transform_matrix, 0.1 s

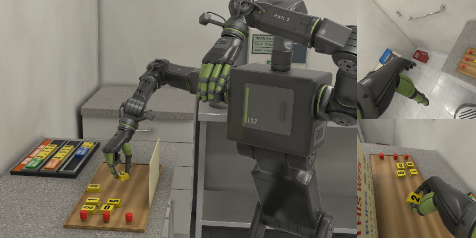R 324 -393 61, 5 25 -97, 97 -23 -1, 14, tips 15 26 124, 15 68 125, 6 44 64, -10 41 57, -22 41 52. L 426 -9 402, 0 0 -100, -100 0 0, 96, tips 15 12 123, 21 -106 124, 4 -106 125, -13 -107 122, -28 -104 102. Base. Camera 1495 594 671, -80 -53 -27, -56 83 3
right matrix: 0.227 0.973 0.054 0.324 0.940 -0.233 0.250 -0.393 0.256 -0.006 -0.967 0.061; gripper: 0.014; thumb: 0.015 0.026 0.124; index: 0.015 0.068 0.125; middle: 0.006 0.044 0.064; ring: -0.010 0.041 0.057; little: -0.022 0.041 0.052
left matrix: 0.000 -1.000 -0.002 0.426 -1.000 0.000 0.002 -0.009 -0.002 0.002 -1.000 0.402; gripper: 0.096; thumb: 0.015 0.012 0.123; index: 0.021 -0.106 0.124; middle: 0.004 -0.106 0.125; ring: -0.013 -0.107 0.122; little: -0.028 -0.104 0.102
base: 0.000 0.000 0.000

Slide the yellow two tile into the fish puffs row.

right matrix: 0.500 0.855 0.134 0.290 0.823 -0.518 0.232 -0.442 0.268 -0.006 -0.963 0.061; gripper: 0.000; thumb: 0.017 0.044 0.119; index: 0.018 0.050 0.120; middle: 0.006 0.045 0.063; ring: -0.010 0.042 0.057; little: -0.021 0.041 0.052
left matrix: 0.001 -1.000 -0.002 0.427 -1.000 -0.001 0.001 -0.008 -0.001 0.002 -1.000 0.402
